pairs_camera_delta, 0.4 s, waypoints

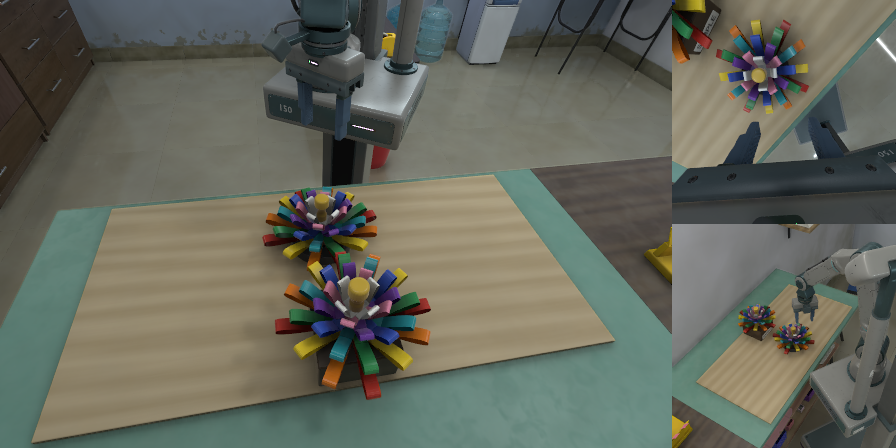R -21 -165 580, -4 68 74, -80 -46 38, 60. Base. Camera 545, 4 -67 -74

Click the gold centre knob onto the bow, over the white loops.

done
